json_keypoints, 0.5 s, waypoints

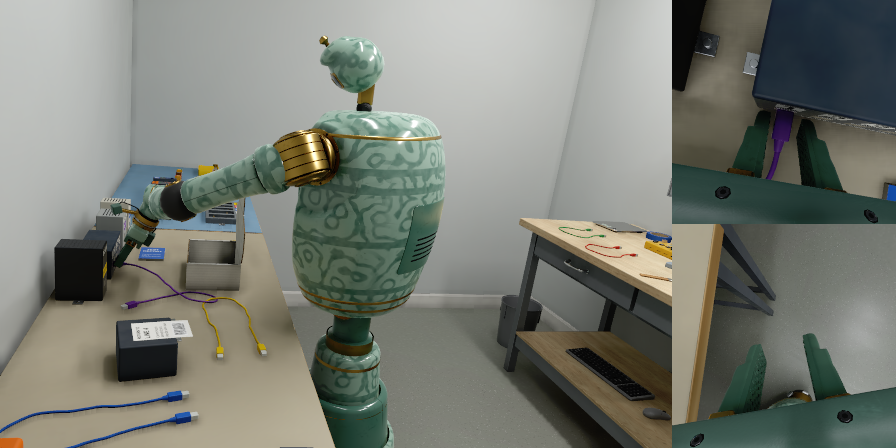R 398 -390 124, 40 -18 -90, -42 -91 -1, 35. L 627 235 48, 34 33 -88, 70 -71 1, 26. Base. Camera -624 1205 627, 49 -83 -26, -84 -53 11
{"right": {"points": [350.2, -368.9, 231.7, 409.7, -365.2, 123.9, 386.8, -415.2, 123.6]}, "left": {"points": [586.2, 194.6, 153.3, 643.4, 218.2, 48.0, 611.0, 250.8, 47.7]}, "base": [0.0, 0.0, 0.000]}

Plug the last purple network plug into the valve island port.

{"right": {"points": [361.6, -360.6, 222.7, 420.5, -342.3, 116.3, 411.2, -396.0, 115.8]}, "left": {"points": [531.6, 207.6, 212.4, 592.0, 220.3, 106.5, 562.9, 260.9, 106.6]}, "base": [0.2, 0.3, 0.000]}
